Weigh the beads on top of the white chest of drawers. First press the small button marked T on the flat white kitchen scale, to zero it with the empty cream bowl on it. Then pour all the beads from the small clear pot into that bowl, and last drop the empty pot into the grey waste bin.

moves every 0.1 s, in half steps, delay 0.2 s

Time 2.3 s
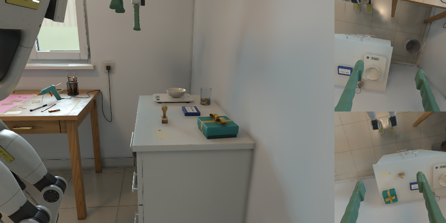C517 R460477471500600500492500600124e436391399 L460490600500600500493500600124e387399601

hold
R500504500 L500504500
R500514500e504514499 L500514500e504514502
R502526499e509528499 L500526500e505528504
R502536499e512540499 L500536500e505540504
R501540502501500502500e513546498 L503542501500500500500e504546507
R500548500e516550499 L500550500e506552508
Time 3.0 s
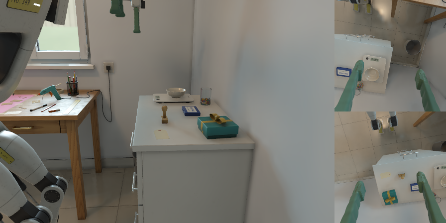C517 R460483471500600500493500600124e439396399 L460496600500600500493500600124e387404602

R500552500e521554498 L500552500e504552509
R500548500e520552501 L500546500e503548508
R500540500e517548501 L500540500e502542506
R500536500e513544501 L500536500e502538503
R500538500e514546503 L500538500e502540503
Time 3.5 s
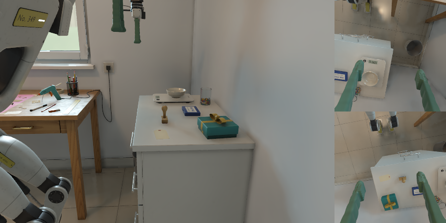C517 R460495471499600500492500600124e443408398 L461508600499600500492500600124e388416604

R500540500e516548502 L500540500e501542504
R500542500e516548502 L500542500e502544506
R500538500e513546501 L500540500e502542503
R500542500e514548503 L500540500e501542504
R499542498e516548502 L498540501e502542506
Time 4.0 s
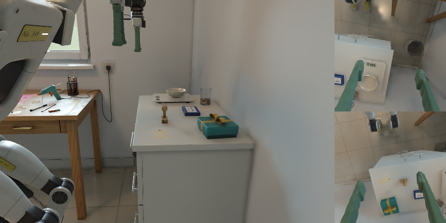C517 R460506471499600500492500600124e447421398 L461519600500600500492500600124e388427605

R500540500e514546503 L500540500e502542506
R500538500e511544502 L500538500e502540503
R500540500e514546503 L500542500e501542504
R500542500e516548502 L500542500e502544506
R500540500e516548502 L500540500e501544504
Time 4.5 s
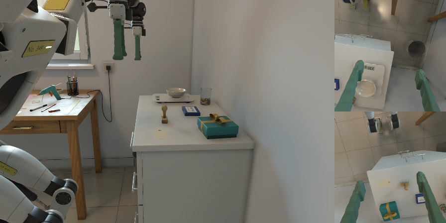C517 R460518471499600500492500600124e452436398 L461531601500600500492500600124e389441607

R500538500e513544501 L500536500e499542503
R500532500e507538500 L500528500e498538501
R500522500e504528499 L499518498e497528499
R499510498 L497508499
hold
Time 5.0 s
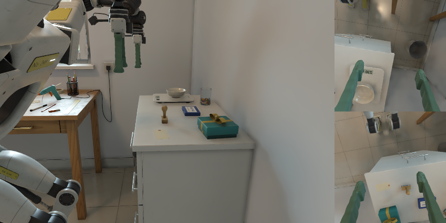C517 R460527471499600500492499600124e455448398 L460540600500600500492500600124e388452608

R500502500 L500502500500500500500
hold
hold
R500502500 L509506489500512500460e507488488
L518512476500524500460e515478476
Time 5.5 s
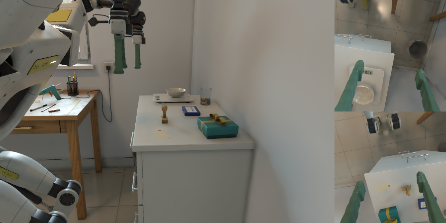C517 R460528471499600500492500600124e455448398 L460540601500600500492500600124e388452608

L525518462500540500460e527480475
L534524451500554500460e539496486
L543530445500566500460e549502487
L543534442500572500460e553502482
L542532441499576498460e553510489
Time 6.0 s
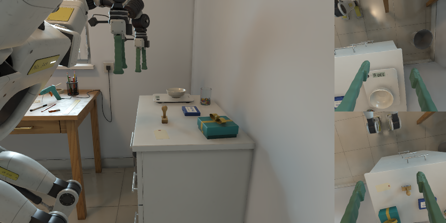C517 R460528471499600500492500600124e455448398 L467545591499600500528500596091e395448603

L540530445499576498460e551520497
L536530452499576498460e550528500
L533530456499576498460e546522493
L530528458499576498500e542522494
L527524461500576500500e538518492
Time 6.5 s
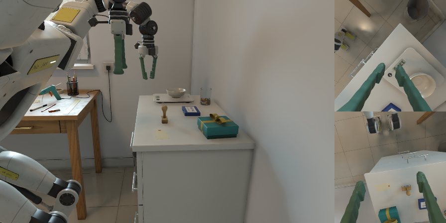C517 R460528471499600500492500600124e455448398 L478554576500600501585500553019e410452599

L524524467500576500500e536522496
L522524471499576498500e531520496
L519524475499576498500e526522499
L516522477502576499500e525520498
L512520482502576499500e518512495
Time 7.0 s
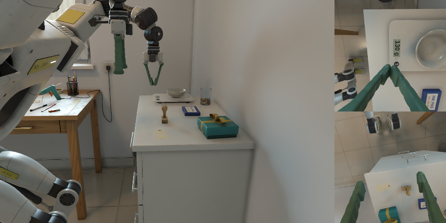C517 R460528471499600500492500600124e455448398 L485561566500600501597500476000e423458597

L510518486500574500500e516516502
L506516491500568500500e511516505
L505514497500560500500e506508501
L502510496500546500500
L501506497500530500500
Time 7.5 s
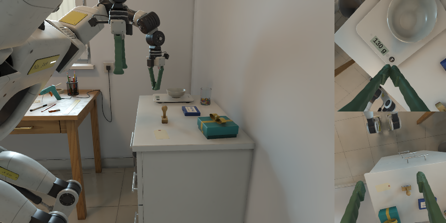C517 R460528471499600500492500600124e455448398 L488565563501600501565500424000e427461596

L500504500500516500500
hold
hold
L500500500
L500502500
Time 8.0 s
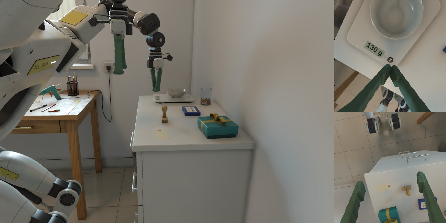C517 R460528471499600500492500600124e455448398 L488567563501600501549500413000e427461596

L505514504e505518511
L507528507e514536517
L509540511
L508544509
L505536504
L503526501
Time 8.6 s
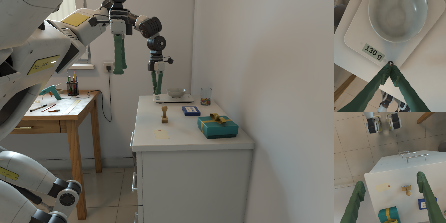C517 R460528471499600500492500600124e455448398 L489572564501600501549500413000e430467598

L501522502
L501518502
L501512502
hold
hold
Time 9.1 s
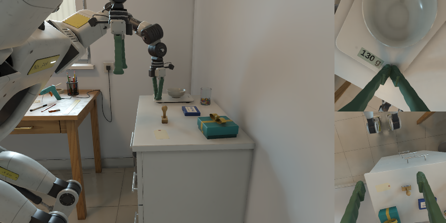C517 R460528471499600500492500600124e455448398 L490579565501600501549500413000e432470598

L501492502500500500540
L506468501501502497540
L521442498502510484540
L538426496504518471540
L557436496508524461540
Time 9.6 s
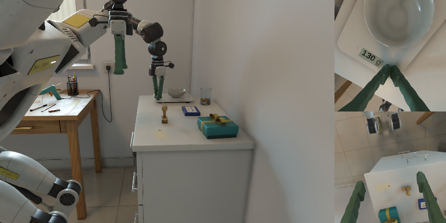C517 R460528471499600500492500600124e455448398 L491576565502600501548500412005e431468598

L576454495508528454540e469500523
L597472493508532451540e482518527
L610486492509532448540e497530524
L617496492509532448533e507544524
L618504489507532450500
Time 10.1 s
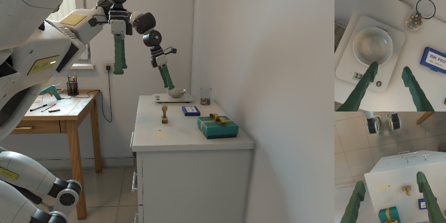C517 R460528471499600500492500600124e455448398 L512561563543590502521492403074e423467603

L609514490507530450500
L591518492508528454500
L560514496504522463500
L532508498502514474500
L512504499502508484500
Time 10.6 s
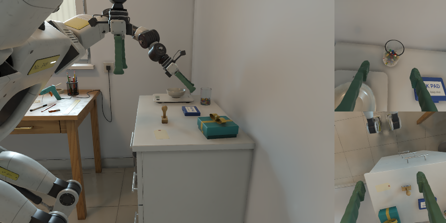C517 R460528471499600500492500600124e455448398 L540563561576565492491498400100e426481609

hold
hold
hold
L500502500
hold
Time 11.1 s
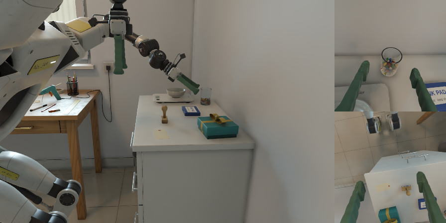C517 R460528471499600500492500600124e455448398 L542564561581558489486500401100e425484611

L509508499
L522520497
L533528495499498498500
L537530495
L536530496
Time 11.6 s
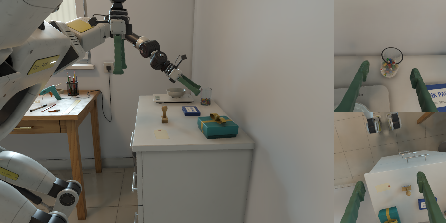C517 R460528471499600500492500600124e455448398 L545566560581558489486500401100e427485610

L531526496
L527520494
L524516496500500500500
L518512498
hold
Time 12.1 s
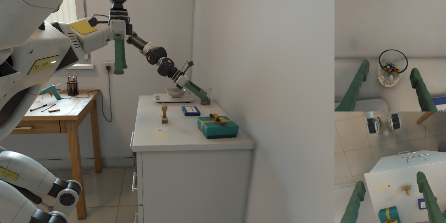C517 R460528471499600500492500600124e455448398 L555574559581557489487500401100e437490603

hold
hold
L500500500500500500460
L500500500500500500460
L500502500500500500460
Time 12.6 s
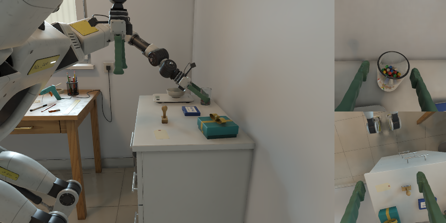C517 R460528471499600500492500600124e455448398 L556575559581557489487500401100e438490603

L500500500500500500460
L500500500500500500460
L500500500500500500460
L500500500500500500460
L500500500500500500490
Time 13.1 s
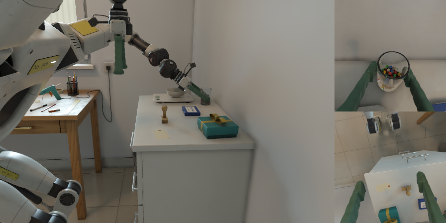C517 R460528471499600500492500600124e455448398 L556575559581557489487500401057e438490603

L497490499500500500490
L496472501500500500490
L487452502496500501500
L472442502486498500500e458484530
L461446502473494499500e444502547
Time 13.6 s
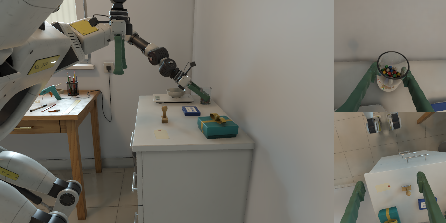C517 R460528471499600500492500600124e455448398 L555571559581557489487499401055e435487604

L455456504461492499500
L450468504455492501500
L445478503455492504500
L442480503455494504500
L437486503454494507500
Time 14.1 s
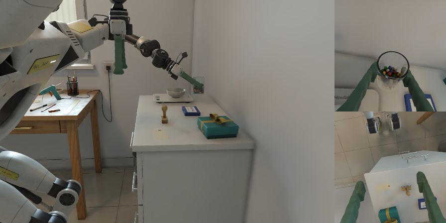C517 R460528471499600500492500600124e455448398 L543559560582552477494468405055e418491617

L437492503452496508500
L439496502453496509500
L442500503454498511500
L445504503458498513500
L455506504463498513500
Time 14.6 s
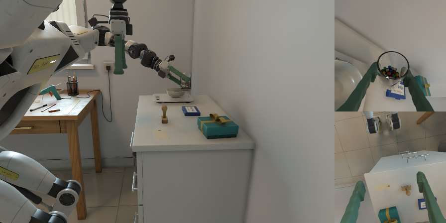C517 R460528471499600500492499600124e455448398 L528556560581545462502434425055e401499626

L468506502471500510500
L481504501481500508500
hold
L499500498498500501500
L500500500
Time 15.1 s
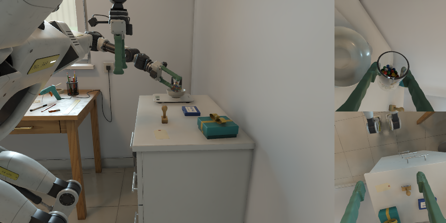C517 R460528471499600500492500600124e455448398 L517557561578539451510415449055e389506630

hold
hold
L503500501491496504500
L506500501480492506500
L507500503469488511500
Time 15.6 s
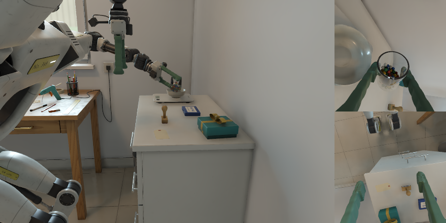C517 R460528471499600500492500600124e455448398 L517557561578539450511414450055e389506630

L508498504462484515500
L506498506462484515500
L506498506466488513500e500512500
L506500506469490511500e497512499
L504500507473490511500
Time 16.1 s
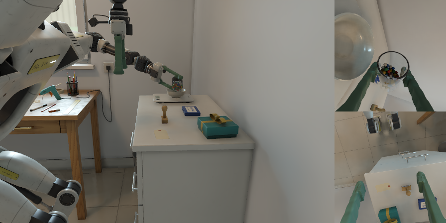C517 R460528471499600500492500600124e455448398 L519557562579533449525406478055e389507630

L503498505475492509500
L503498505475492509500
L504498507475492509500
L504500507476492511500
L503500508478494510500
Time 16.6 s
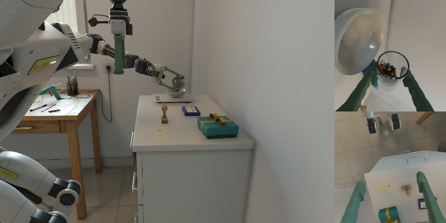C517 R460528471499600500492500600124e455448398 L520557563581527448536407506055e389510630

L502500506477494508500
L503498508475494509500
L506500508475494509500
L506500508476494511500
L503500508476494511500
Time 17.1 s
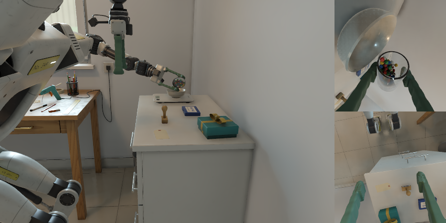C517 R460528471499600500492500600124e455448398 L521557565582523447543415529055e390510630

L501498509477494508500
L501498509477494508500
L503498508478496510500
L503498508481496508500
L502498503489498505500
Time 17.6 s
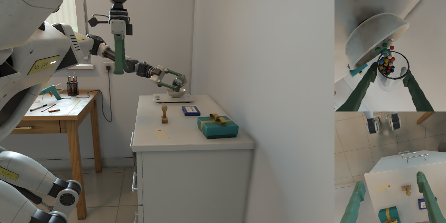C517 R460528471499600500492500600124e455448398 L522557568583518447549430552055e390512630

hold
L500500500500500500500
hold
hold
hold
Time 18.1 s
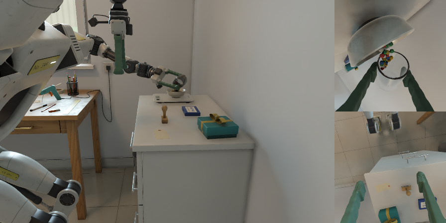C517 R460528471499600500492500600124e455448398 L522556569583517447550435557055e390512630

hold
hold
hold
hold
hold
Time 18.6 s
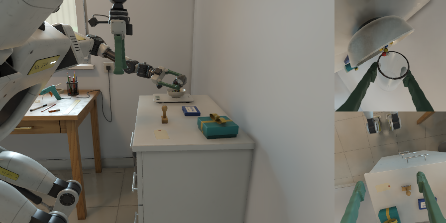C517 R460528471499600500492500600124e455448398 L522556569583517447550435557055e390512630

R499500498 L497494507509496499500
R498500497 L494490516521490496500
R494500492 L492484532534484494500
R492500488 L492482549546480493500
R493500486 L493484565554478495500
